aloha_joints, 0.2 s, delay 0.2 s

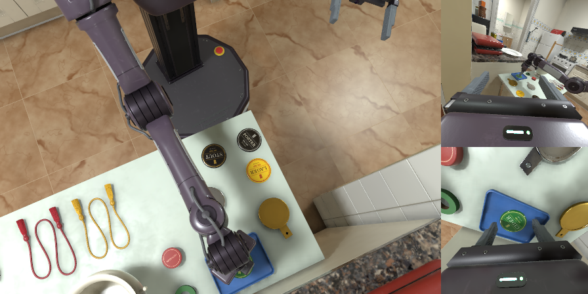R joints 48 0 3 50 -2 -88 -24, 706 -225 801, 17 4 -98, -39 92 -3, 76. L joints -19 24 50 138 -69 16 -112, 418 245 1058, 72 -69 -7, -67 -71 20, 110. Torso joints 660. Camera 640 -230 1713, -22 13 -97, 51 86 0
[-0.330, 0.424, 0.865, 2.402, -1.208, 0.279, -1.963, 1.00, 0.843, -0.008, 0.056, 0.874, -0.026, -1.540, -0.417, 0.69, 0.660]

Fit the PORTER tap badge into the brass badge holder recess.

[-0.331, 0.423, 0.865, 2.402, -1.208, 0.279, -1.963, 1.00, 0.697, -0.054, 0.121, 1.178, -0.392, -1.684, -0.797, 0.69, 0.660]
